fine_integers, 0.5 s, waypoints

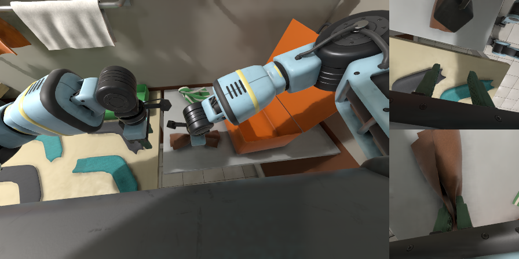R 453 -38 825, 29 0 -96, 96 5 29, 10. L 409 127 919, 1 0 -100, -100 -2 -1, 50. Base. Head -6 57. Camera 179 -7 1307, 54 -5 -84, -10 -99 0
45334,-3792,82535,20161,21106,2963,953,40873,12703,91920,-22414,21944,-101,4996,0,0,0,-1006,9988

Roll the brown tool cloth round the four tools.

45889,-3708,82673,18747,19472,5280,770,40876,12716,91905,-22413,21943,-103,4996,2,-11,1,-1011,9988
